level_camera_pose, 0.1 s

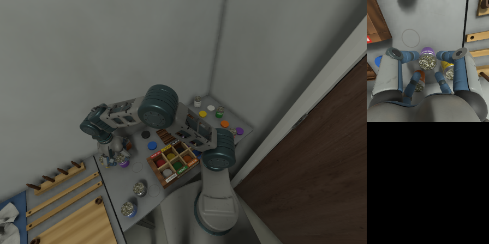R -325 664 327, 0 100 0, -95 0 31, 62, tips 0 -41 157, 40 0 158, 0 40 158, -41 0 158. Base. Camera 756, 0 77 64, 100 0 0
R419666332500600500405500531062t500500500i500500500m500500500r500500500 B500500500

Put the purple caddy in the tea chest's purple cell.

R419671332500600500405500531062
